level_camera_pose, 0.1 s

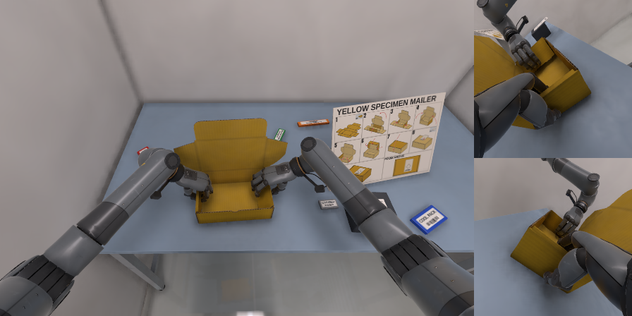R 98 678 416, -27 96 -2, -96 -27 -7, 32, tips 17 26 122, 26 73 124, 6 76 124, -15 74 121. L -126 685 399, 0 100 1, -100 1 -8, 3, tips 17 -34 122, 24 -54 124, 6 -54 123, -13 -55 120. Base. Head 0 50. Camera 1493, 0 76 65, 100 0 0
R524670354473596498404473493032t500500500i500500500m500500500r500500500 L468671350500600501400501492003t500500500i500500500m500500500r500500500 B500500500 E500500

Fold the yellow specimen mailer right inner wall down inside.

R525670355469595498405469493014t500507499i499492499m500496500r500498500 L468674350500600500400500492000t503476491i499514494m500508497r500503499
